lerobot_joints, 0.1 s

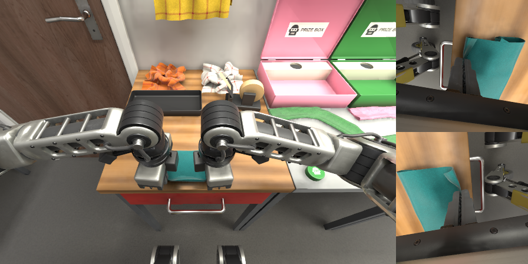R joints 50 21 -73 121 -123 109 172, 295 -36 831, 1 0 -100, -99 -11 -1, 2. L joints 56 34 -77 127 -117 101 172, 295 88 830, 0 0 -100, 100 -10 0, 2. Torso joints 383. Base. Head 0 52. Camera 115 0 1249, 62 0 -79, 0 -100 0
{"right_j1.pos": 49.7, "right_j2.pos": 21.1, "right_j3.pos": -72.5, "right_j4.pos": 121.3, "right_j5.pos": -123.2, "right_j6.pos": 108.9, "right_j7.pos": 172.3, "right_grip.pos": 2, "left_j1.pos": 55.6, "left_j2.pos": 33.8, "left_j3.pos": -77.3, "left_j4.pos": 127.3, "left_j5.pos": -117.3, "left_j6.pos": 100.7, "left_j7.pos": 172.1, "left_grip.pos": 2, "t1.pos": 383.4, "forward.pos": 0.0, "left.pos": 0.0, "turn_left.pos": 0.0, "pan.pos": 0.0, "tilt.pos": 52.0}

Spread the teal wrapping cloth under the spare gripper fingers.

{"right_j1.pos": 49.3, "right_j2.pos": 21.1, "right_j3.pos": -73.2, "right_j4.pos": 122.9, "right_j5.pos": -123.3, "right_j6.pos": 109.2, "right_j7.pos": 172.4, "right_grip.pos": 0, "left_j1.pos": 55.3, "left_j2.pos": 33.9, "left_j3.pos": -77.8, "left_j4.pos": 128.8, "left_j5.pos": -117.6, "left_j6.pos": 101.0, "left_j7.pos": 172.0, "left_grip.pos": 0, "t1.pos": 383.4, "forward.pos": 0.0, "left.pos": 0.0, "turn_left.pos": 0.0, "pan.pos": 0.0, "tilt.pos": 52.0}
